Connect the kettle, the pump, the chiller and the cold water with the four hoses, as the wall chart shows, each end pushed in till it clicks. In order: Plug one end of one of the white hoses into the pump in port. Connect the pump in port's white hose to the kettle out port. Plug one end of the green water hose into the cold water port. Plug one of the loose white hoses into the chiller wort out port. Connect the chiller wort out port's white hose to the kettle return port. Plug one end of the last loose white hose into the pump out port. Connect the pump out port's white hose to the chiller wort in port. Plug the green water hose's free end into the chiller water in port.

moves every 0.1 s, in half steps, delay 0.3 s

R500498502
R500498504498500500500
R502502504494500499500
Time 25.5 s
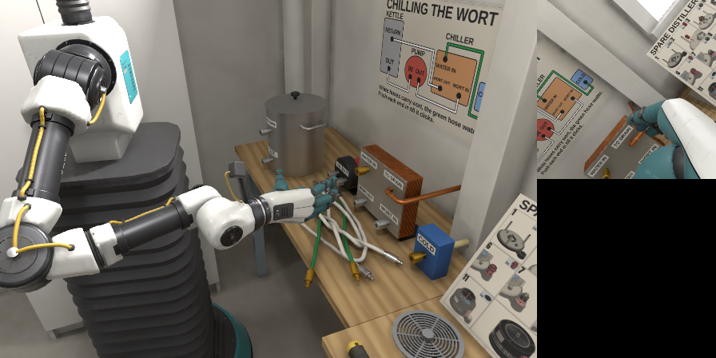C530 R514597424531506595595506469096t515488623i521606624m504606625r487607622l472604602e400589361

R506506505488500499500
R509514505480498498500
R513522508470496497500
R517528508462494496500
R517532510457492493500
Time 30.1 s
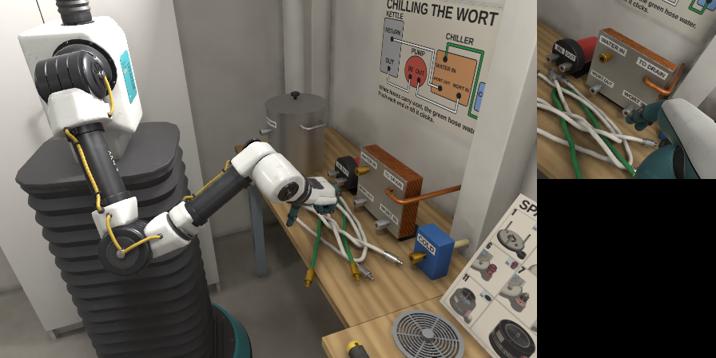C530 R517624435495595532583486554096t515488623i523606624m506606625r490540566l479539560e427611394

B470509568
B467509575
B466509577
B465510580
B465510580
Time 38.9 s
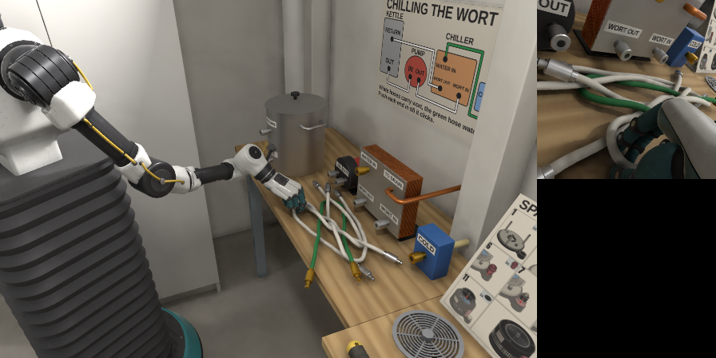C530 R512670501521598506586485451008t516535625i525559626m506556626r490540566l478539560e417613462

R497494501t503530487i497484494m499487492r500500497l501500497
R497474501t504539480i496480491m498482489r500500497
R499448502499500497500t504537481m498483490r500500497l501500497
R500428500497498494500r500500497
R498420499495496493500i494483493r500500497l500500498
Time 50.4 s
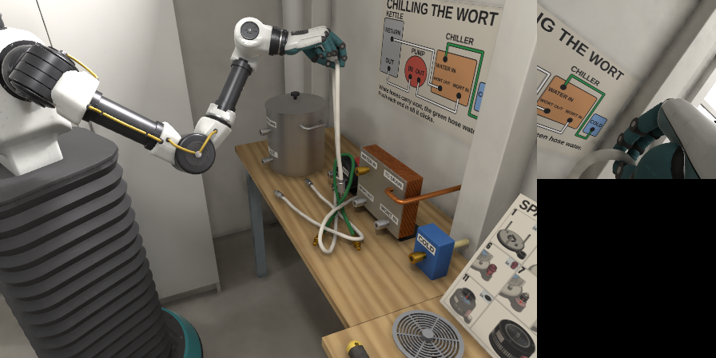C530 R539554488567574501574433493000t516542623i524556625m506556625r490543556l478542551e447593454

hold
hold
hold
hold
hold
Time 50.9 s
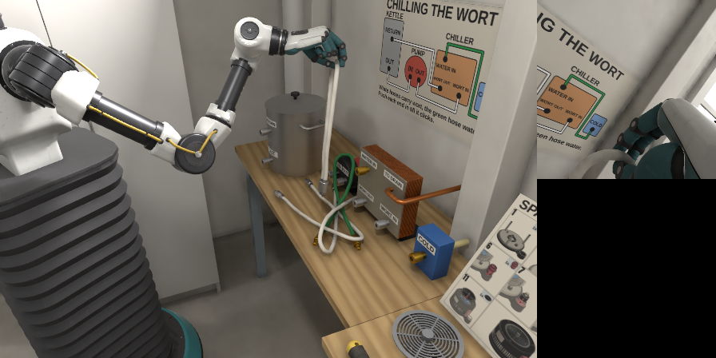C530 R538554488567574501574433493000t516542623i524556625m506556625r490543556l478542551e447593454

hold
hold
hold
hold
hold
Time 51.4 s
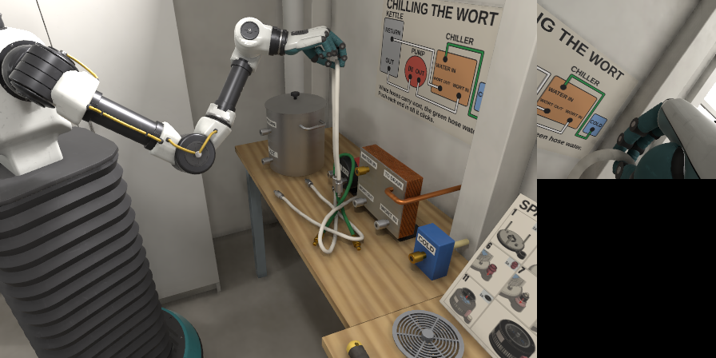C530 R539554488567574501574433493000t516542623i524556625m506556625r490543556l478542551e447593454

hold
hold
hold
hold
hold
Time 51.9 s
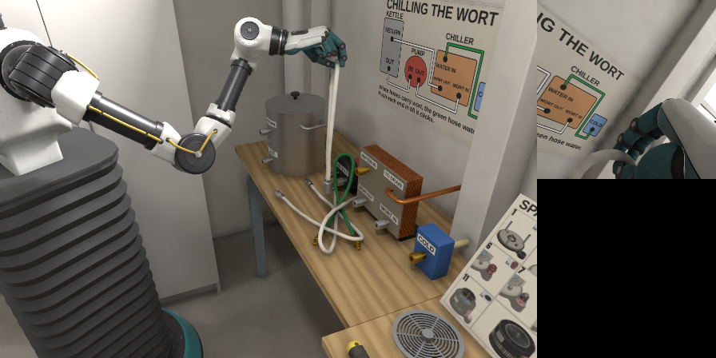C530 R538554488567574501574433493000t516542623i524556625m506556625r490543556l478542551e447593454

hold
hold
hold
hold
hold
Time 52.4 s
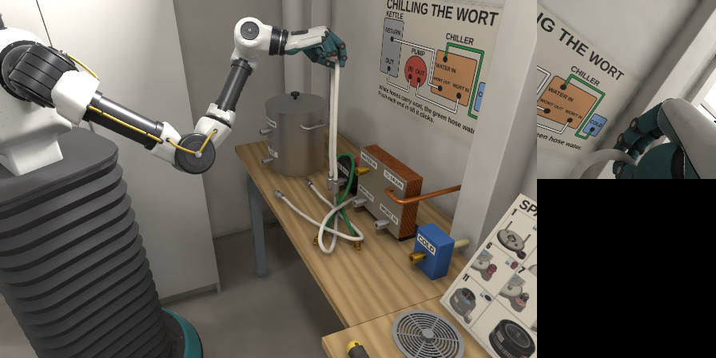C530 R538554488567574501574433493000t516542623i524556625m506556625r490543556l478542551e447593454

hold
hold
hold
hold
hold
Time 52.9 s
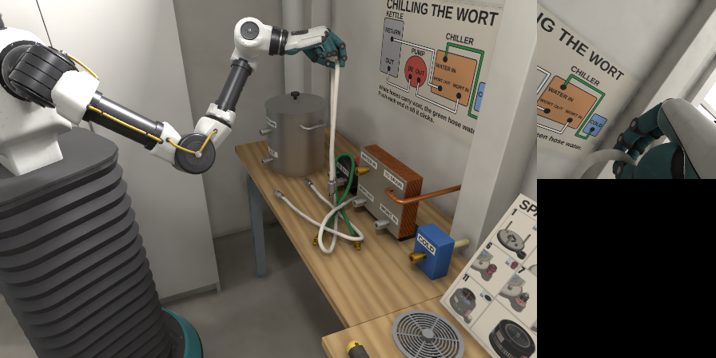C530 R538554488567574501574433493000t516542623i524556625m506556625r490543556l478542551e447593454

hold
hold
hold
hold
hold
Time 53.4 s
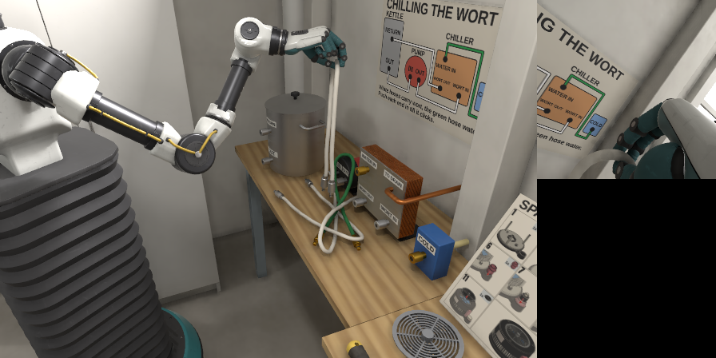C530 R538554488567574501574433493000t516542623i524556625m506556625r490543556l478542551e447593454

hold
hold
hold
hold
hold
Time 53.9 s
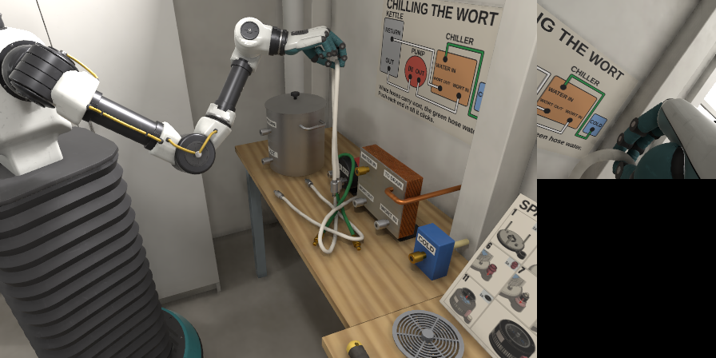C530 R538554488567574501574433493000t516542623i524556625m506556625r490543556l478542551e447593454

hold
hold
hold
hold
hold
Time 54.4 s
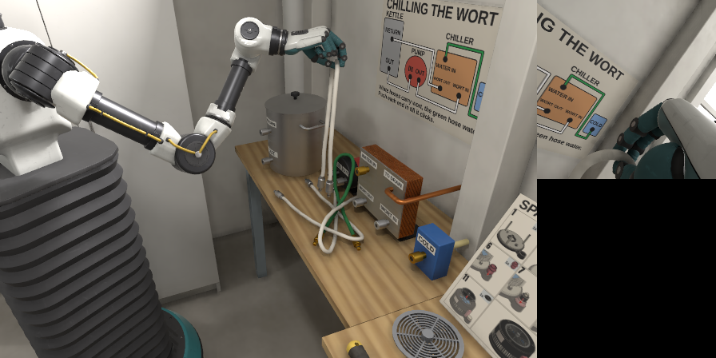C530 R538554488567574501574433493000t516542623i524556625m506556625r490543556l478542551e447593454

hold
hold
hold
hold
hold
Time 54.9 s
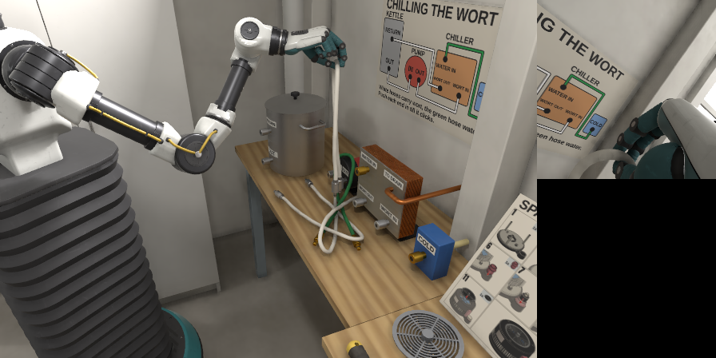C530 R538554488567574501574433493000t516542623i524556625m506556625r490543556l478542551e447593454

hold
hold
hold
hold
hold
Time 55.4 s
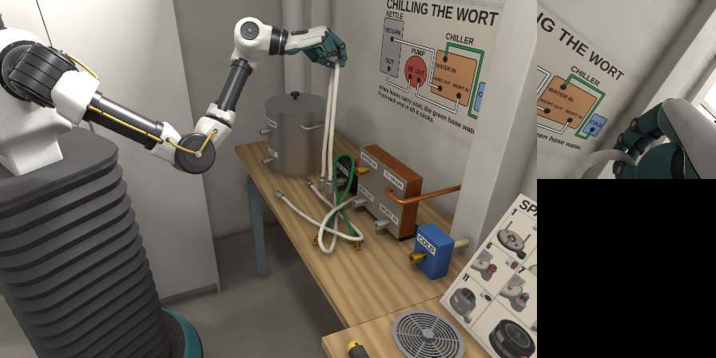C530 R538554488567574501574433493000t516542623i524556625m506556625r490543556l478542551e447593454

hold
hold
hold
hold
hold
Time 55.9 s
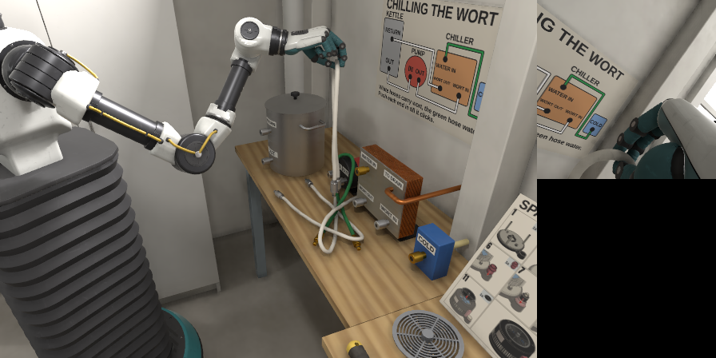C530 R539554488567574501574433493000t516542623i524556625m506556625r490543556l478542551e447593454

hold
hold
hold
hold
hold
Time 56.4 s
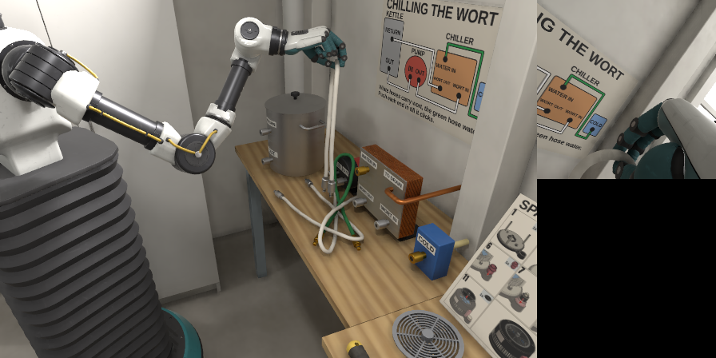C530 R538554488567574501574433493000t516542623i524556625m506556625r490543556l478542551e447593454

hold
hold
hold
hold
hold
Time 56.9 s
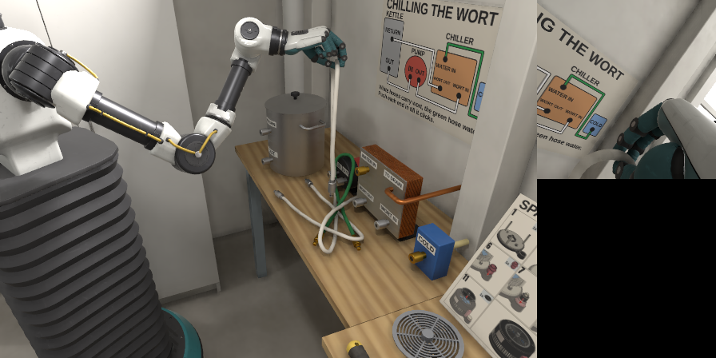C530 R538554488567574501574433493000t516542623i524556625m506556625r490543556l478542551e447593454

hold
hold
hold
hold
hold
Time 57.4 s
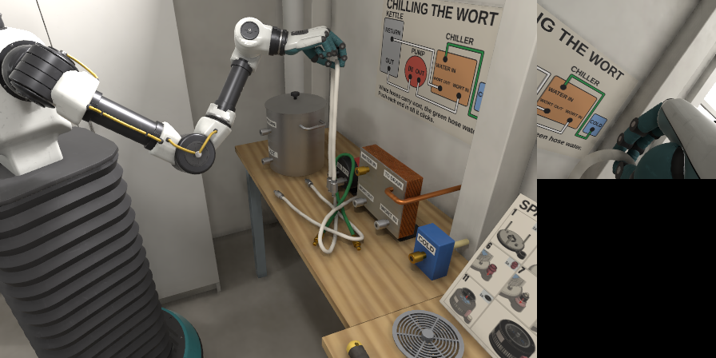C530 R538554488567574501574433493000t516542623i524556625m506556625r490543556l478542551e447593454

hold
hold
hold
hold
hold
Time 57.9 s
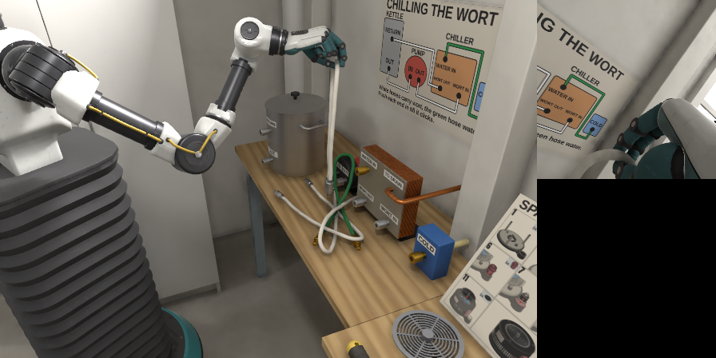C530 R538554488567574501574433493000t516542623i524556625m506556625r490543556l478542551e447593454

hold
hold
hold
hold
hold
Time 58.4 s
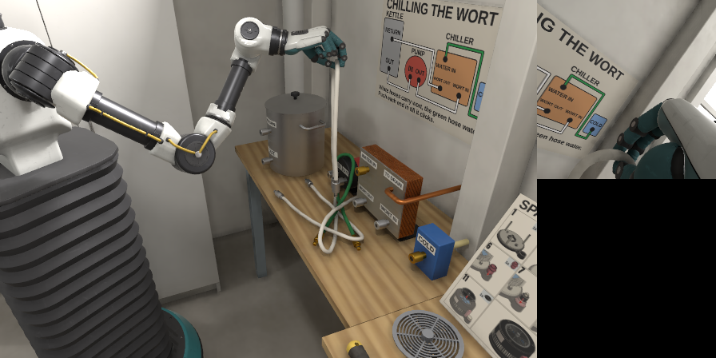C530 R538554488567574501574433493000t516542623i524556625m506556625r490543556l478542551e447593454

hold
hold
hold
hold
hold
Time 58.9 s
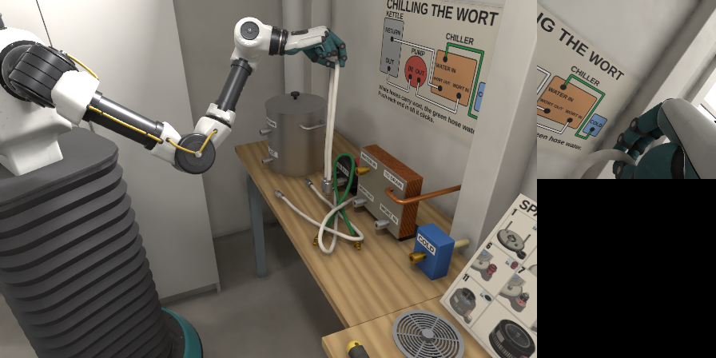C530 R538554488567574501574433493000t516542623i524556625m506556625r490543556l478542551e447593454

hold
hold
hold
hold
hold
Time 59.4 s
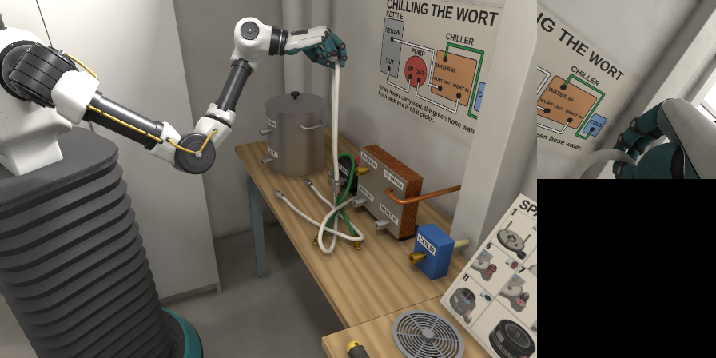C530 R538554488567574501574433493000t516542623i524556625m506556625r490543556l478542551e447593454

hold
hold
hold
hold
hold
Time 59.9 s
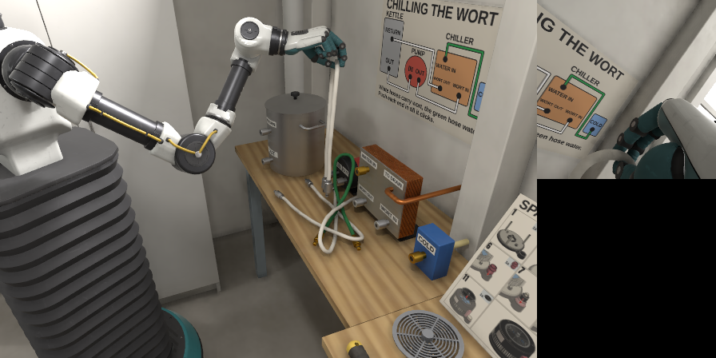C530 R538554488567574501574433493000t516542623i524556625m506556625r490543556l478542551e447593454

hold
hold
hold
hold
hold
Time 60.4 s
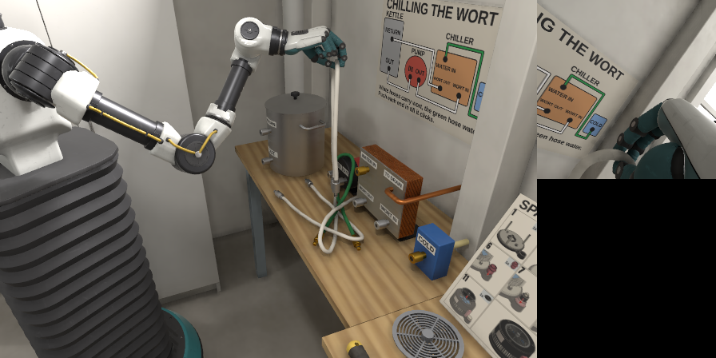C530 R538554488567574501574433493000t516542623i524556625m506556625r490543556l478542551e447593454

hold
hold
hold
hold
hold
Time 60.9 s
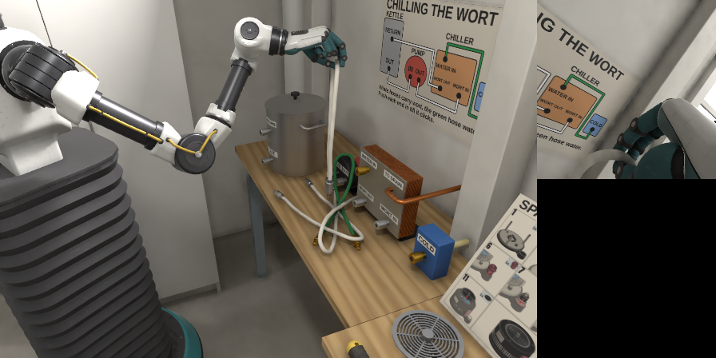C530 R538554488567574501574433493000t516542623i524556625m506556625r490543556l478542551e447593454

hold
hold
hold
hold
hold
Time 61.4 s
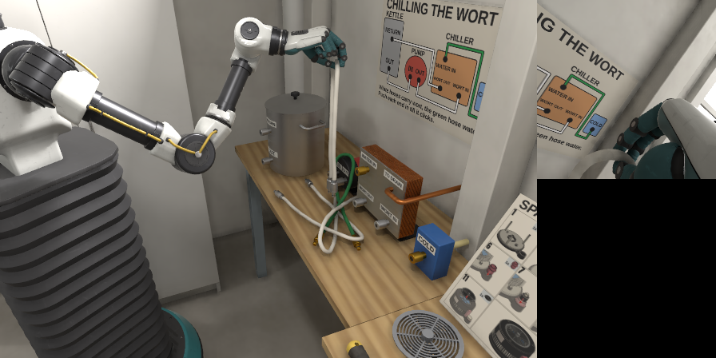C530 R538554488567574501574433493000t516542623i524556625m506556625r490543556l478542551e447593454

hold
hold
hold
hold
hold
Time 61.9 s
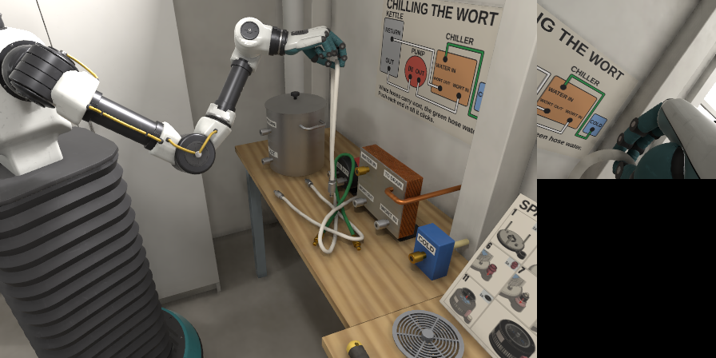C530 R538554488567574501574433493000t516542623i524556625m506556625r490543556l478542551e447593454

hold
hold
hold
hold
hold
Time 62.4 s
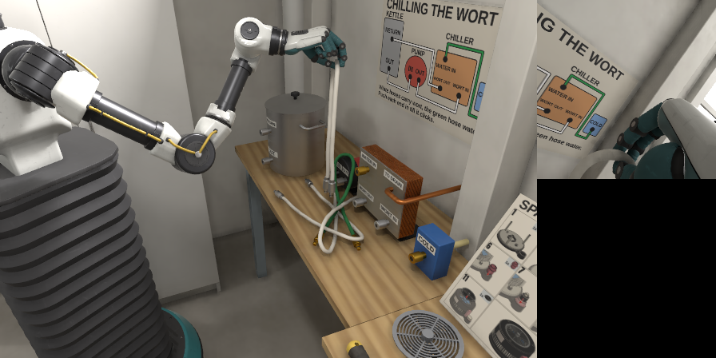C530 R538554488567574501574433493000t516542623i524556625m506556625r490543556l478542551e447593454

hold
hold
hold
hold
hold
